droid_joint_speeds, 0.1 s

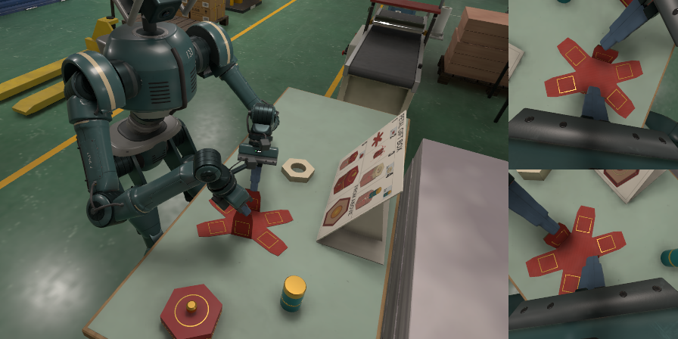R joints 38 22 -28 106 -126 98 -36, 491 -95 105, 24 44 -87, 97 -21 16, 0. L joints 41 15 -43 111 -135 97 0, 449 -4 105, 27 -42 -87, -86 -50 -2, 0. Torso joints 361. Base. Camera 864 -609 771, -44 63 -63, 78 62 8

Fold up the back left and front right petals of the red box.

[0.03, 0.04, 0.03, -0.07, 0.05, -0.02, -0.07, 1.00, -0.01, 0.00, -0.01, -0.02, -0.01, -0.03, -0.01, 1.00, 0.000, 0.000, 0.000, 0.00]
